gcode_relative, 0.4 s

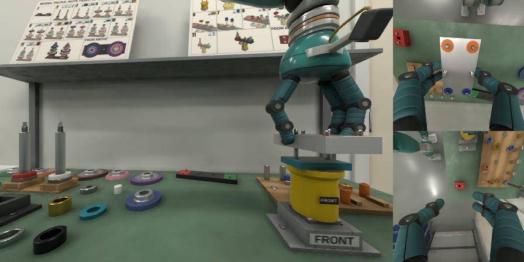R 347 -348 235, 0 0 -100, 100 -5 0, 53, tips 0 -36 145, 12 34 147, -12 35 147. L 401 -174 154, 1 -1 -100, 4 100 -1, 54, tips 0 36 145, 12 -35 146, -12 -35 146. Base. Head 2 0. Camera 189 2 161, 100 3 0, 3 -100 0

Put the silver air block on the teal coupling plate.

T1 G91 G1 X0.0 Y0.0 Z0.0 A0.0 B0.0 C0.0 S53.3
T2 G91 G1 X-0.2 Y0.4 Z-9.3 A0.0 B0.0 C0.0 S39.6
